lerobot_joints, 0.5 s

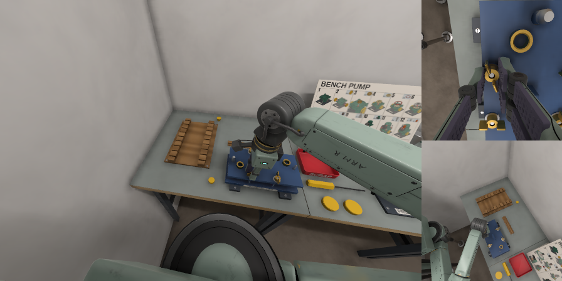R joints 95 108 -68 140 -62 89 -40, 492 -88 99, 0 0 -100, 100 -1 0, 16. Torso joints 591. Base. Camera 234 13 519, 66 11 -74, 16 -99 0
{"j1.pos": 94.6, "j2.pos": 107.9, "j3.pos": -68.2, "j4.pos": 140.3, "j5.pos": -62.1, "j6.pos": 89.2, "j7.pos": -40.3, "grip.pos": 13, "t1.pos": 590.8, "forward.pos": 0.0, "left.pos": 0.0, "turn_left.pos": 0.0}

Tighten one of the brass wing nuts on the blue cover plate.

{"j1.pos": 95.1, "j2.pos": 109.1, "j3.pos": -68.4, "j4.pos": 140.2, "j5.pos": -61.5, "j6.pos": 88.1, "j7.pos": -44.2, "grip.pos": 22, "t1.pos": 590.1, "forward.pos": 0.0, "left.pos": 0.0, "turn_left.pos": 0.0}
